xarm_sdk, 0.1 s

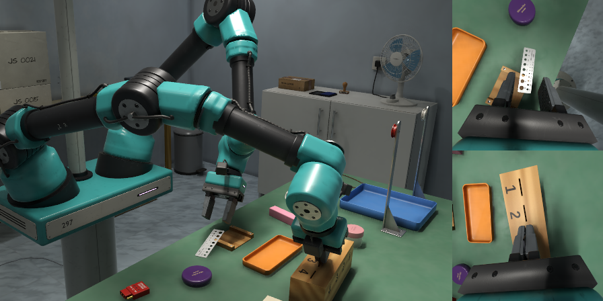R 800 7 91, -7 50 -86, 99 13 0, 1. L 504 31 68, 16 -59 -79, -97 -25 0, 44. Camera 1127 -753 560, -58 76 -31, 79 61 2
right.set_servo_cartesian([800.4, 7.5, 90.5, -179.9, -30.4, 97.5])
right.set_gripper_position(9)
left.set_servo_cartesian([504.0, 31.2, 67.8, -179.9, -37.9, -75.5])
left.set_gripper_position(399)

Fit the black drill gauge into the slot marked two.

right.set_servo_cartesian([800.4, 7.5, 102.5, -179.9, -30.4, 97.5])
right.set_gripper_position(0)
left.set_servo_cartesian([504.1, 31.1, 67.8, -179.9, -37.9, -75.5])
